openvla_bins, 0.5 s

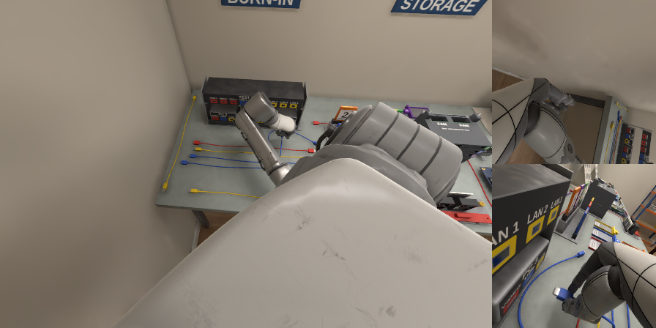R 162 -132 895, 4 35 93, 99 10 -8, 4, tips 16 35 134, 17 62 136, 7 48 67, -11 46 60. L -269 474 531, 40 -85 34, 56 -6 -83, 104, tips 9 10 133, 25 -112 135, 6 -113 135, -11 -113 131. Base. Head -47 59. Camera 751, 0 -52 -85

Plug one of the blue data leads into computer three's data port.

130 104 142 131 127 129 0 128 128 128 128 128 128 128 128 128 128 128 128 128 128 128 128 128 128 255 128 128 128 128 128 128 128 128 128 128 128 128 128 128 128 128 128
